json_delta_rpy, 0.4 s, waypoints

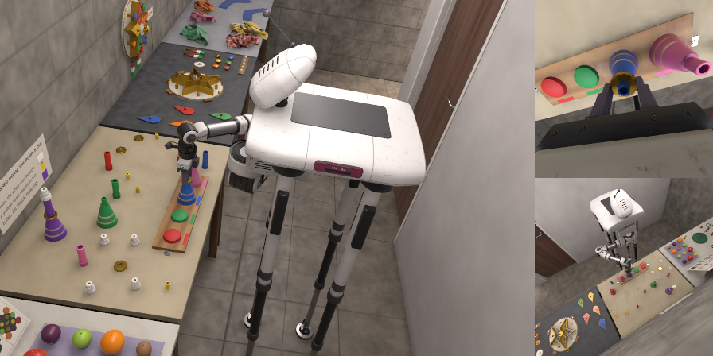R 493 -171 130, 0 -1 -100, -6 -100 0, 40. Base. Camera 148 1165 1301, 1 -77 -63, -99 -12 12

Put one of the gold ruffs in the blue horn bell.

{"arm": {"position": {"x": 0.0, "y": 0.0, "z": -6.0}, "rotation": {"roll": -0.1, "pitch": 0.0, "yaw": 0.0}, "grip": 0.55}, "base": {"forward": 0.0, "left": -0.1, "turn_left": 0.0}}
